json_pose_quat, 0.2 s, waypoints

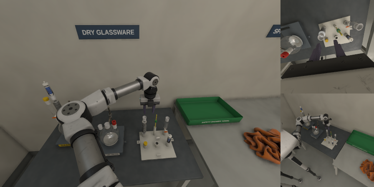R 741 -89 269, 0 0 -100, 1 -100 0, 42. Base. Camera 258 -5 738, 82 -5 -56, -6 -100 0
{"arm": {"position": [0.741, -0.089, 0.269], "rotation": [0.002, -1.000, -0.007, 0.001], "gripper": 0.042}, "base": [0.000, 0.000, 0.000]}

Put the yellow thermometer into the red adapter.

{"arm": {"position": [0.748, -0.129, 0.256], "rotation": [0.000, -1.000, -0.007, 0.000]}}
